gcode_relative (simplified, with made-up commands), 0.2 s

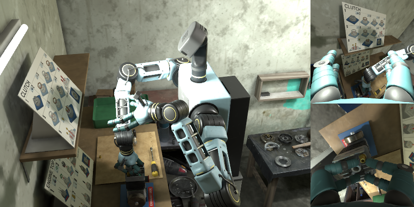R 377 61 207, -4 -9 -100, 90 -45 0, 11, tips 19 -14 108, 19 14 108, -19 12 108, -19 -12 108. L 385 204 640, 74 -59 -32, -54 -81 24, 112, tips 19 66 131, 19 -66 131, -19 -66 131, -19 66 131. Base. Camera 399 1167 1305, -11 -83 -55, -99 16 -3

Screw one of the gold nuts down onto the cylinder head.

T1 G91 G1 X8.3 Y-0.2 Z-0.2 A0.1 B0.0 C24.7 S12.4
T1 M100 (thumb) 0.0 -0.1 1.0
T1 M100 (index) 0.0 0.9 0.4
T1 M100 (middle) 0.0 1.0 0.5
T1 M100 (ring) 0.0 -1.0 0.5
